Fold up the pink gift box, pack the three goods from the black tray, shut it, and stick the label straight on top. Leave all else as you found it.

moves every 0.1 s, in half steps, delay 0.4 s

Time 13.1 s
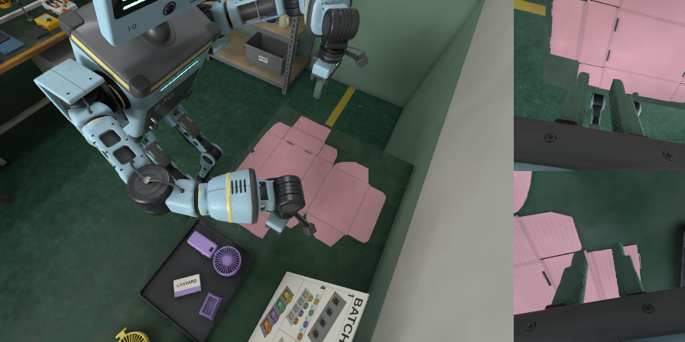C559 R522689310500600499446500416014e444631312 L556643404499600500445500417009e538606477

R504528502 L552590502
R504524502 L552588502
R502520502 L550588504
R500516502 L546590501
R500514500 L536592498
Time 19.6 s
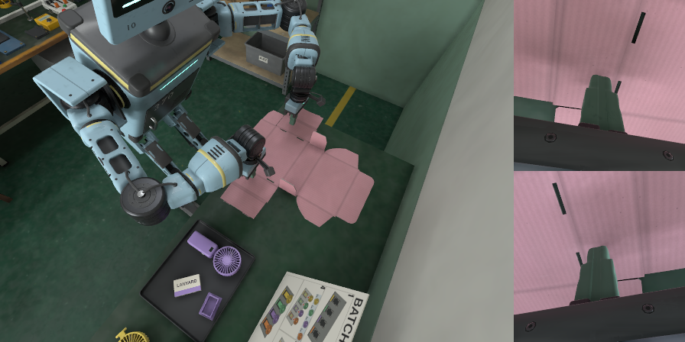C559 R492697358503600503446504416000e433637305 L539697430498600496445496416000e535629508

R489524511 L485526506
R504512515 L489512491
R509504513500500502500 L492502485
R507498511 L493496489
R509472511 L493472489
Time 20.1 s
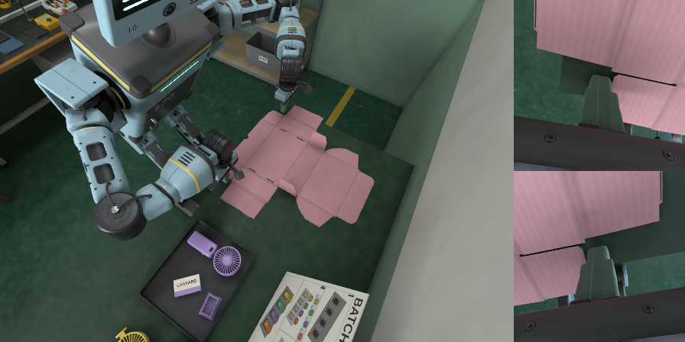C559 R476703357501600500445500416000e425641300 L533702445500600500446500416000e530630520

R509454513 L493452489
R500486500 L502486500
R490534485 L510534515
R493538489 L507538509
R505512507 L497512494
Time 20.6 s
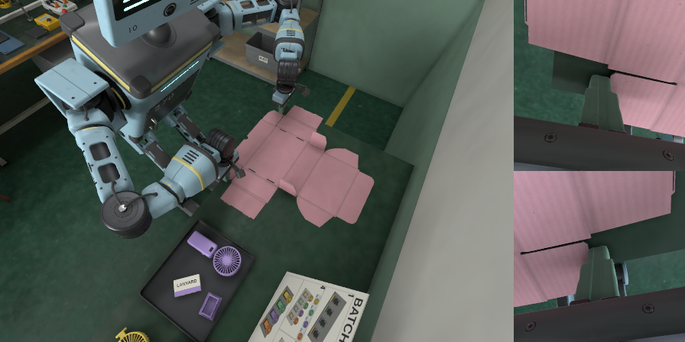C559 R478698359499600499445498416000e428638301 L532697443501600501446501416000e531629518

R511492513 L493492489
R507482511 L495482491
R507468511 L493468489
R508458515 L490458485
R513452524504500496500e515472506 L482452478496502504500e505480491
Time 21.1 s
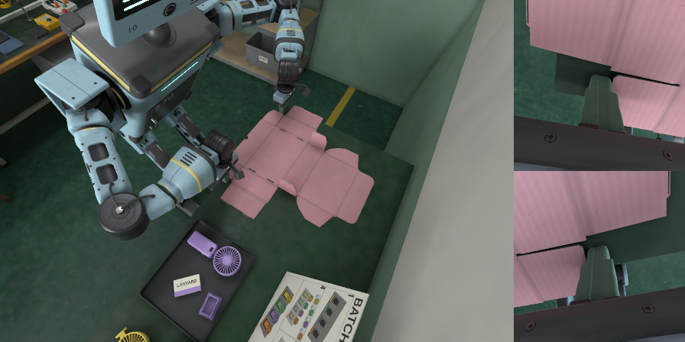C559 R477703359500600499445499416000e427641301 L532702444500600500445500416000e531631519

R518454532509500495500 L477454469491500505500e505480489
R523462543509498493500 L470462462491500507500e508488481
R527474549509498493500 L465474456491500507500e513490475
R532488558511500493500 L460490449489500507500
R533502560513500493500 L456502447487500507500
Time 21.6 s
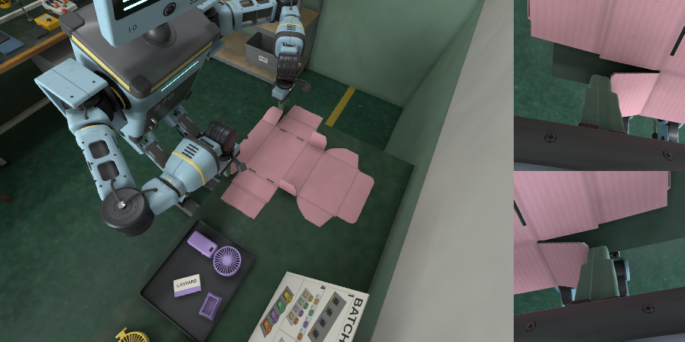C559 R479693362501600500445501417000e430635302 L530692441499600499445499416000e532627517

R533518560513500491500 L458518449487500509500
R530534556513500491500 L461532451489500509500
R523544541 L470544462493500505500
R517548528 L481550474
R510544515 L490546485
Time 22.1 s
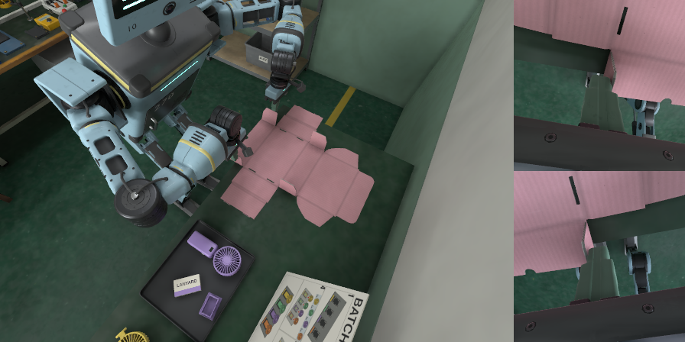C559 R487689376507599510446512417000e439637309 L520689428494599490446488417000e535627509

R505534507 L495534493
R502518502 L498518498
R502504498 L502504498
R517488490 L517488488
R535470478 L535470476e506478485
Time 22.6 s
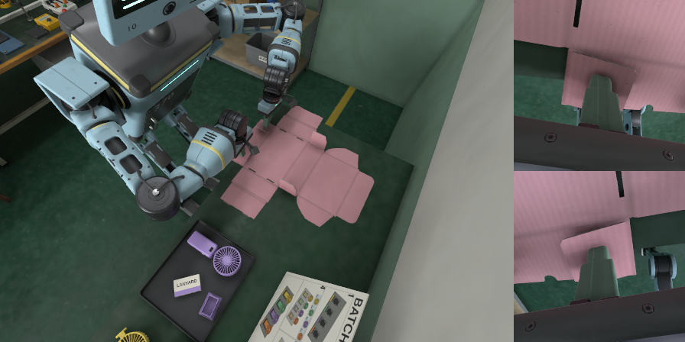C559 R492701384509599514446517418000e443645313 L514700420491599486446483417000e537633502

R550462464496500504500 L552462468504500496500
R553466460491500505500 L558464466509500495500
R535478474494500503500 L539478478
R513492491 L513492491502500498500
hold
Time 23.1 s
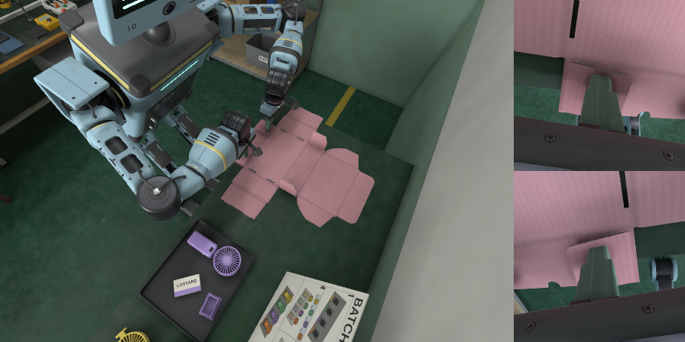C559 R497698381509599514446516417000e444641314 L519697417491599486446483417000e538630498

hold
hold
hold
hold
R487504458498500502500 L535502530502500498500
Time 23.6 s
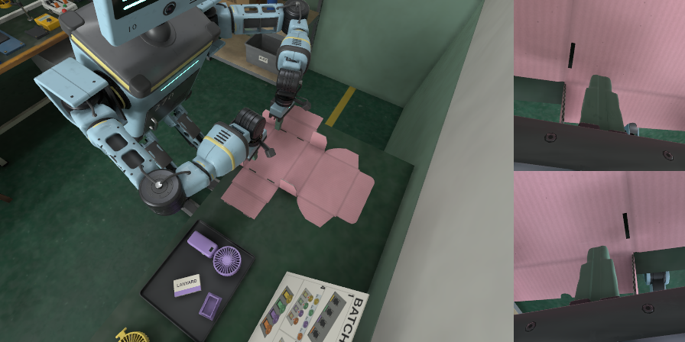C559 R503694377507599510446512417000e446639315 L526693413493599490446488417000e539629494

R471506416496500504500 L568504560504500496500
R465506399494500503500e438486447 L580506574504500496500e481494564
R465504403494500503500 L578506573505500494500e481492558
R465504401494500503500 L580506574507500495500e482498552
R465506401495500506500 L578508573506500497500e483500546
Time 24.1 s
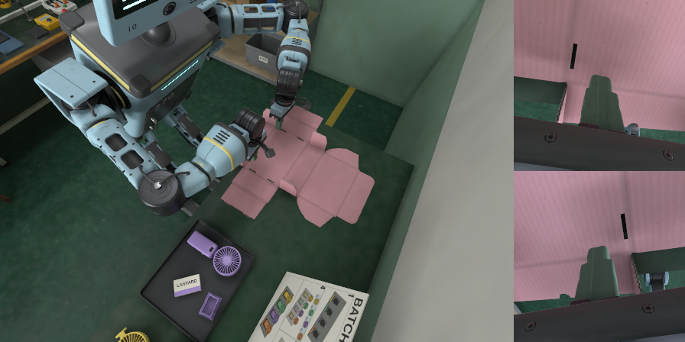C559 R501694371506599509445511417000e441639310 L531693417494599491446489417000e538629500

R465506399495500506500 L580506574506500497500e483500540
R469504402494500503500 L579504569507500495500e486496531
R472512414494500503500 L568512560507500495500
R474520427496500504500 L555522549
R485532454 L531536528502500498500
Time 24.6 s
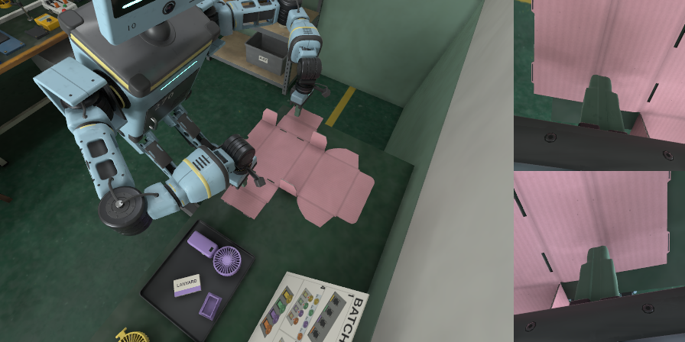C559 R492696344502600504445505416000e424636299 L552695437497600496445495416000e533628514

R496542479498500502500 L513546510
R506532503 L499534494
R510512515 L492512485
R514502520 L490500483
R512500517 L490496485
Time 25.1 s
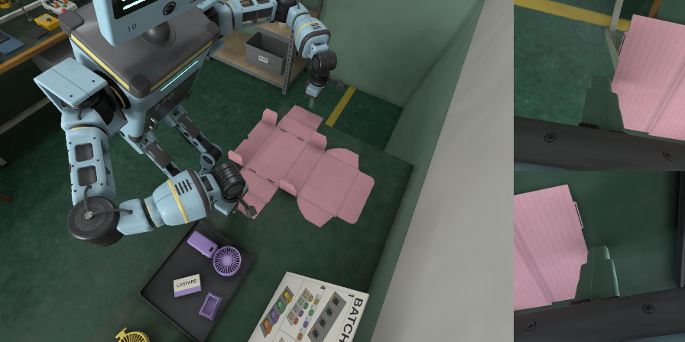C559 R485701326500600500445500416000e415638295 L565701450499600500445499416000e532630517

R508488515 L491486489
R510474517504498496500 L492472485498500502500
R514460522513498489500 L488460479489500507500
R519452528522498484500 L481452472478502514500
R524452539531498479500 L476452465470502519500
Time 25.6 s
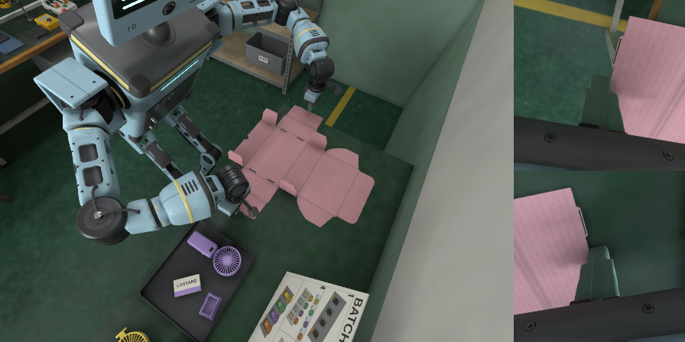C559 R487703327499600498445498417000e418638297 L564703447500600501446501416000e532630515

R531458548535498478500 L471458456467500522500e492494515
R534472556535498476500 L466468450465500524500e495496509
R536486558535500478500 L466482446465500524500
R532500554535500478500 L471494452467500522500
R529512548533500480500 L473502459469500521500
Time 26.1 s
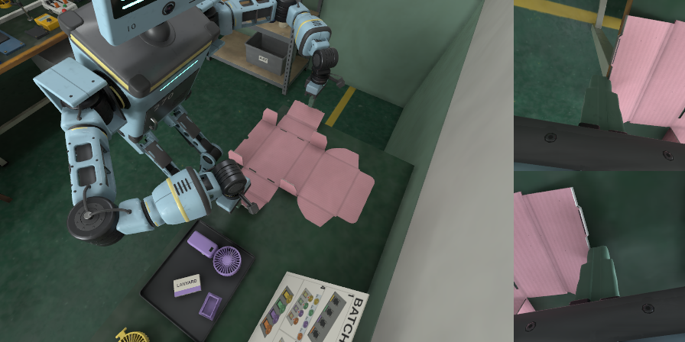C559 R490692332509599513446516417000e413636295 L561691443492599486446484417000e531628519

R527508545519500488500 L473494459480500514500
R529482544 L471480456
R529476546e541488511 L471476454498500500500
R527482541e543488513 L473482459
R515486524e523490507 L485488476
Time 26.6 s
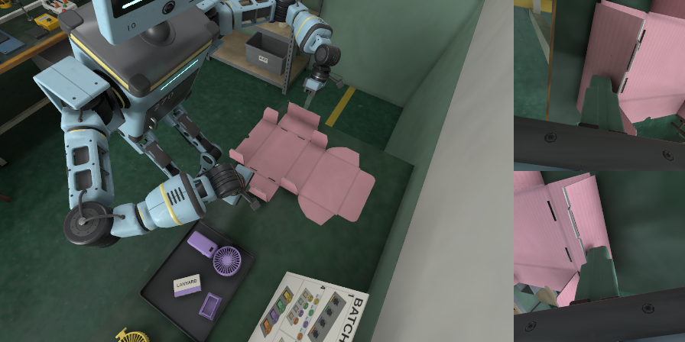C559 R498689344526588540452548427000e412643295 L553688431473588460452452426000e530631519

R504482504498500502500 L497484494504500498500
R495456491489500507500 L505456509511500493500e502472496
R491430495483498510500 L507430509516500488500
R484444534479500510500 L499450490520500486500
R481482576477500509500 L488492464522500486500
